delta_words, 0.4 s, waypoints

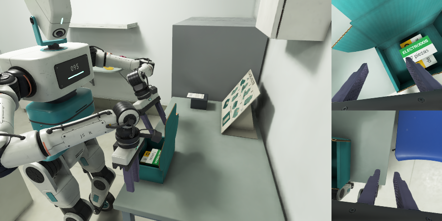R -108 524 476, 0 100 0, -27 0 -96, 32. L -29 519 798, 38 92 -11, -55 13 -82, 89. Base. Camera 650, 0 47 88, 100 0 0

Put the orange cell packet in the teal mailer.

R right 0 tipaway 0 L right 28 down 13 away 119 tipaway 8 cw 15 tipleft 9 close 31 B500500500
